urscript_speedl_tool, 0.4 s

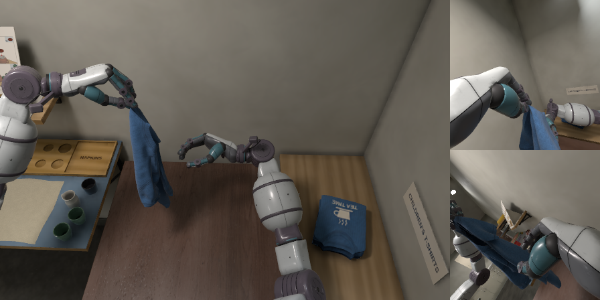R -142 870 727, -83 3 -55, -55 -1 83, 33, tips 21 31 153, 29 85 155, 6 85 154. L -270 608 705, 64 77 3, -68 58 -46, 0, tips 19 -54 152, 31 -63 155, 5 -59 153. Base. Camera 1218, -2 75 66, 100 2 0

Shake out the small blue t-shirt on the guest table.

speedl(in_tool([0.000, 0.000, 0.000, 0.00, 0.00, 0.00]), a=5) # right
rq_move(184) # right
set_thumb([0.000, 0.000, 0.000]) # right
set_index([0.000, 0.000, 0.000]) # right
set_middle([0.000, 0.000, 0.000]) # right
speedl(in_tool([0.001, -0.002, -0.012, 0.10, -0.21, -0.27]), a=5) # left
rq_move(255) # left
set_thumb([0.000, 0.000, 0.000]) # left
set_index([0.000, 0.000, 0.000]) # left
set_middle([0.000, 0.000, 0.000]) # left
set_base([0.000, 0.000, 0.000])
